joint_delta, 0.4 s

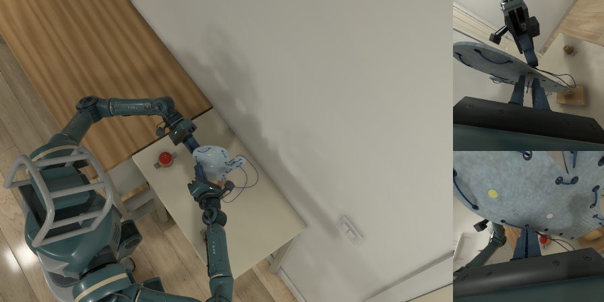R joints 95 41 -104 111 -33 11 -12, 458 45 224, 18 94 -30, 62 -35 -70, 2. L joints 42 47 -34 107 -69 56 -117, 481 92 225, 20 -93 -30, -36 21 -91, 15. Torso joints 404. Base. Camera 205 -553 1754, 22 36 -91, 89 -45 3

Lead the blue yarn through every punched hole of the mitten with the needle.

R500500500500500500500498 L500500500500500500500485 B500500500
